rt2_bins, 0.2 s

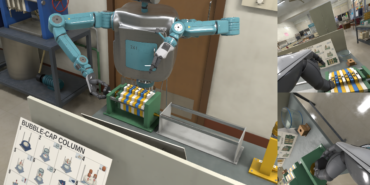R 488 -102 101, 26 97 1, 28 -6 -96, 41, tips 16 17 124, 22 72 125, 4 75 125. L 505 154 289, 17 -37 -91, -98 -4 -17, 42, tips 15 -8 124, 15 -85 126, 6 -43 74. Base. Camera 1773 429 961, -82 -22 -53, -27 96 2

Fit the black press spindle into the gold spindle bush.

0 128 128 126 152 212 133 185 128 128 128 128 128 128 128 128 128 128 128 128 128 128 128 144 128 128 128 128 128 128 128 128 128 128 128 128
